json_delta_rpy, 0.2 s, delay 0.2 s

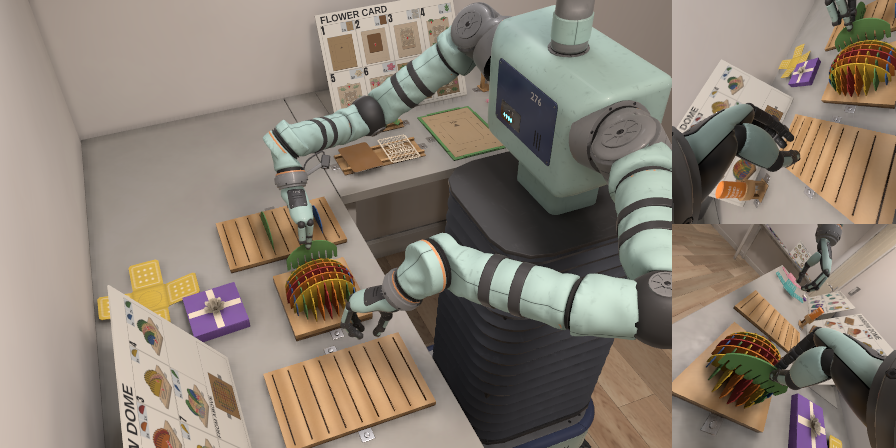R 508 -54 124, 2 12 -99, 15 98 12, 0, tips 13 32 105, 15 42 105, 5 37 55. L 486 227 170, 0 0 -100, -88 48 0, 13, tips 13 -26 104, 18 -52 105, 3 -52 105. Base. Camera 721 828 972, -22 -72 -66, -94 33 -4

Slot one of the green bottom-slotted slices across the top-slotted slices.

{"right": {"position": {"x": 0.4, "y": -1.0, "z": -8.8}, "rotation": {"roll": 3.2, "pitch": 0.0, "yaw": 0.1}}}
